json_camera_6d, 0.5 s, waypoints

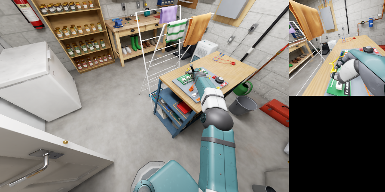R 383 -216 856, -39 -19 90, 88 -36 30, 1, tips 15 36 123, 16 58 124, 6 45 63. Base. Head 58 52. Camera 684, 0 -62 -79
{"arm": {"position": [0.383, -0.216, 0.856], "rotation": [-0.263, -0.915, -0.305, 0.884, -0.355, 0.303], "gripper": 0.001, "thumb": [0.015, 0.036, 0.123], "index": [0.016, 0.058, 0.124], "middle": [0.006, 0.045, 0.063]}, "base": [0.000, 0.000, 0.000], "head": [1.013, 0.908]}

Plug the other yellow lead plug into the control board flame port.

{"arm": {"position": [0.390, -0.190, 0.906], "rotation": [-0.314, -0.894, -0.320, 0.874, -0.404, 0.270], "gripper": 0.000, "thumb": [0.018, 0.048, 0.119], "index": [0.018, 0.046, 0.120], "middle": [0.006, 0.045, 0.063]}, "base": [0.000, 0.000, 0.000], "head": [1.010, 0.907]}
